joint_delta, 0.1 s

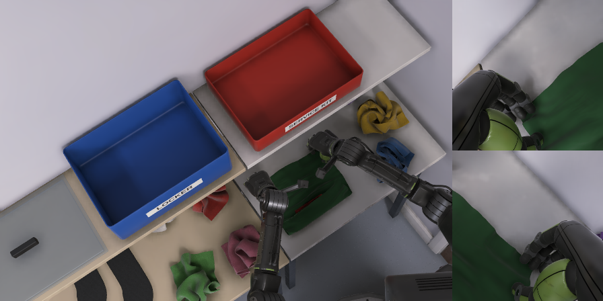R joints 37 21 -33 78 23 -65 20, 607 -179 18, 1 0 -100, 99 13 1, 25, tips 15 27 124, 21 67 125, 4 67 125, -12 68 122, -27 69 109. L joints 47 7 -51 67 17 -66 38, 609 27 17, -1 1 -100, -99 14 1, 26, tips 15 -26 124, 21 -67 125, 4 -68 125, -13 -68 122, -27 -70 109. Torso joints 427. Base. Camera 53 321 1932, 36 -13 -92, -55 -83 -10

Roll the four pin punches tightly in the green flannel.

R499499499496499504500501t500500500i500500500m500500500r500500500l500500500 L498499500495499505499501t500500500i500500500m500500500r500500500l500500500 B500500500
